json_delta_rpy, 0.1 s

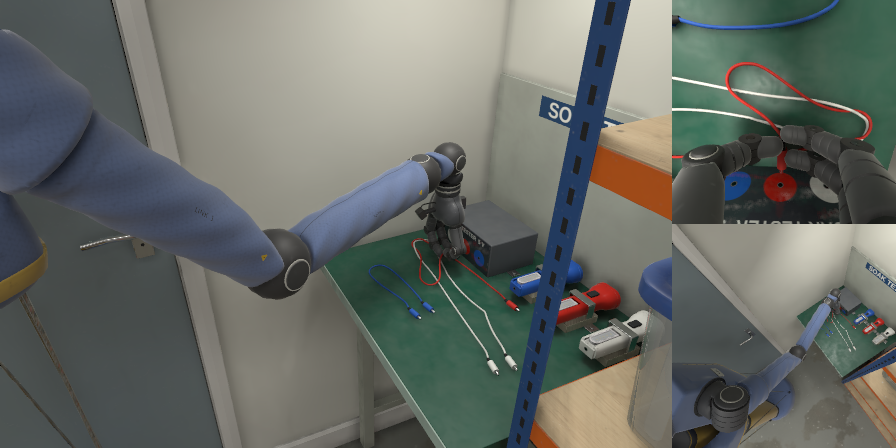R 953 -419 30, 3 -2 -100, 61 80 0, 0, tips 0 -13 159, 15 5 161, -15 12 161. Base. Camera -77 -792 748, 71 49 -50, 54 -84 -5

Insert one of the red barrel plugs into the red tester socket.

{"arm": {"position": {"x": 1.4, "y": -1.7, "z": 0.5}, "rotation": {"roll": 0.0, "pitch": 0.1, "yaw": 0.3}}}
